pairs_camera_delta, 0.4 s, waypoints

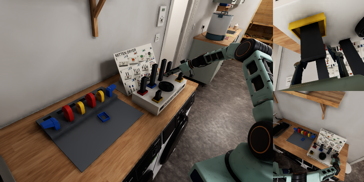R 263 -146 1107, -64 22 73, -62 42 -67, 74. Base. Camera 604, 9 -81 -58

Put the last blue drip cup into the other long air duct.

position x=+39 y=-13 z=-59 rotation rx=+0.2 ry=-1.1 rz=-0.8 | base forward=+0 left=+0 turn_left=+0.0
